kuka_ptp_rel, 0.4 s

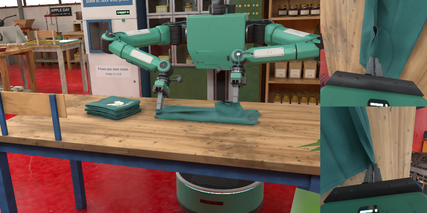R joints 88 48 -111 124 -142 69 1, 567 -197 49, 58 0 -81, 81 0 58, 5. L joints 80 46 -94 130 52 -83 -4, 504 157 83, 42 -1 -91, -91 1 -42, 3. Torso joints 596. Base. Camera 2070 340 532, -90 -32 -29, -32 95 -5

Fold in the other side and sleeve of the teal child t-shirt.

R: PTP_REL {A1 -2.36, A2 0.54, A3 -0.68, A4 2.10, A5 -7.48, A6 1.34, A7 3.74}
R: GRIP(6.3)
L: PTP_REL {A1 -3.13, A2 0.24, A3 -2.49, A4 3.31, A5 -7.92, A6 -0.81, A7 4.04}
L: GRIP(5.7)
